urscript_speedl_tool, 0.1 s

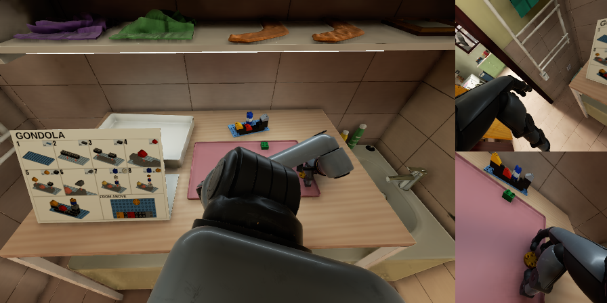R 301 591 461, -1 100 0, 14 0 99, 26, tips 18 17 108, 27 75 109, 6 44 75, -13 40 67. L -506 246 -32, 0 100 0, 96 0 -27, 96, tips 17 13 122, 29 -106 123, 6 -107 125, -18 -107 121. Base. Head -75 45. Camera 594, 0 70 71, 100 0 0

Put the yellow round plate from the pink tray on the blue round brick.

speedl(in_tool([-0.001, -0.008, 0.001, 0.00, 0.00, 0.00]), a=5) # right
rq_move(193) # right
set_thumb([0.001, 0.032, 0.005]) # right
set_index([0.001, -0.028, -0.003]) # right
set_middle([0.000, 0.000, 0.000]) # right
set_ring([0.000, 0.000, 0.000]) # right
speedl(in_tool([0.000, 0.000, 0.000, 0.00, 0.00, 0.00]), a=5) # left
rq_move(0) # left
set_thumb([0.000, 0.000, 0.000]) # left
set_index([0.000, 0.000, 0.000]) # left
set_middle([0.000, 0.000, 0.000]) # left
set_ring([0.000, 0.000, 0.000]) # left
set_base([0.000, 0.000, 0.00])
set_head([0.00, 0.00])
